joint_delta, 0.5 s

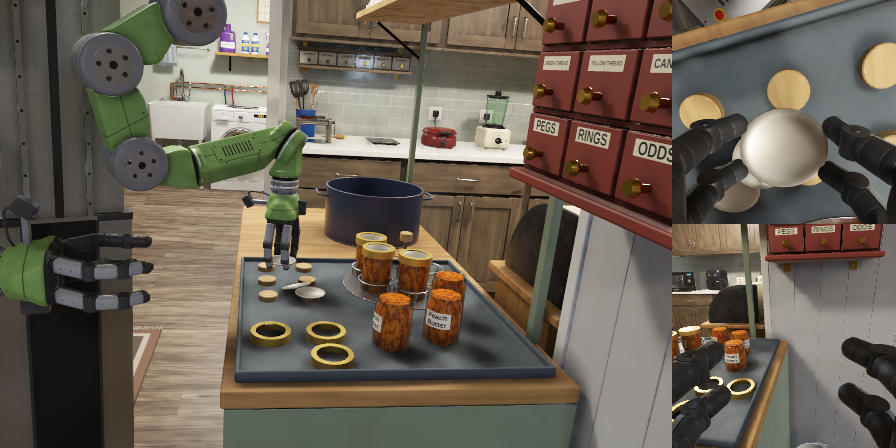R joints 5 -49 79 47 121 -92 15, 443 34 230, 32 95 0, 95 -32 0, 81, tips 18 -49 147, 18 48 146, -18 48 146, -18 -49 147. L joints 89 -54 58 99 135 127 4, 87 434 73, 0 0 -100, -74 67 1, 51, tips 18 34 147, 18 -33 147, -18 -34 146, -18 34 146. Torso joints 816. Base. Camera 1118 -144 485, -79 55 -27, 55 83 7

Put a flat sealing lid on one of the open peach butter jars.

R501501500499500499501501t500500500i500500500m500500500r500500500 L294630657307372679372485t500498500i500503500m500503500r500497500 B500500500
